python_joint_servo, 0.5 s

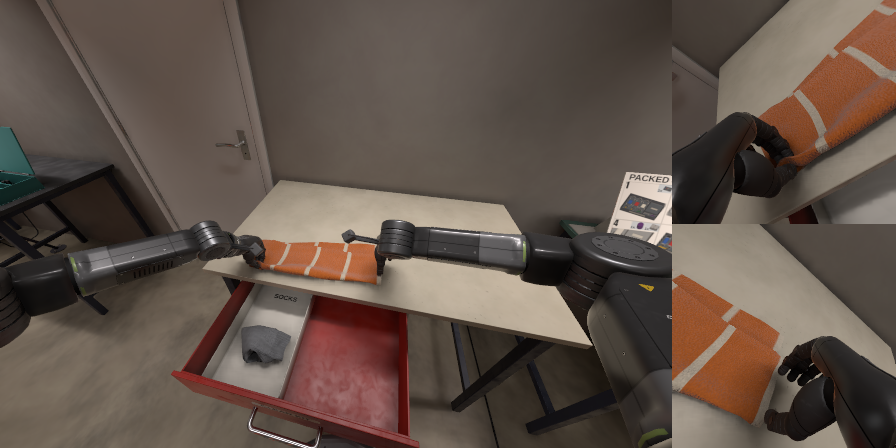R joints 85 36 -97 102 -135 77 -91, 532 -138 205, 0 0 -100, 97 -23 0, 45, tips 15 17 124, 21 77 125, 4 76 125, -12 77 121, -28 80 109. L joints 84 50 -101 91 58 -42 44, 570 241 169, 1 -1 -100, -97 23 -1, 2, tips 18 -43 123, 22 -61 124, 8 -59 127, -12 -53 122, -28 -56 109. Torso joints 304. Base. Camera 95 -1 712, 78 -1 -63, -2 -100 0
right.servo_j([1.484, 0.621, -1.696, 1.784, -2.364, 1.340, -1.594])
right.gripper.move(0.045)
right.move_thumb(0.015, 0.017, 0.124)
right.move_index(0.021, 0.077, 0.125)
right.move_middle(0.004, 0.076, 0.125)
right.move_ring(-0.012, 0.077, 0.121)
right.move_little(-0.028, 0.080, 0.109)
left.servo_j([1.468, 0.870, -1.767, 1.589, 1.019, -0.736, 0.769])
left.gripper.move(0.002)
left.move_thumb(0.018, -0.043, 0.123)
left.move_index(0.022, -0.061, 0.124)
left.move_middle(0.008, -0.059, 0.127)
left.move_ring(-0.012, -0.053, 0.122)
left.move_little(-0.028, -0.056, 0.109)
torso.move(0.304)
base.move(0.000, 0.000, 0.000)

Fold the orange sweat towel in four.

right.servo_j([1.491, 0.684, -1.690, 1.679, -2.328, 1.229, -1.726])
right.move_index(0.021, 0.076, 0.126)
right.move_middle(0.004, 0.077, 0.126)
right.move_little(-0.027, 0.080, 0.109)
left.servo_j([1.464, 0.866, -1.771, 1.582, 1.026, -0.739, 0.764])
left.gripper.move(0.000)
left.move_thumb(0.021, -0.079, 0.101)
left.move_index(0.020, -0.043, 0.117)
left.move_middle(0.005, -0.042, 0.119)
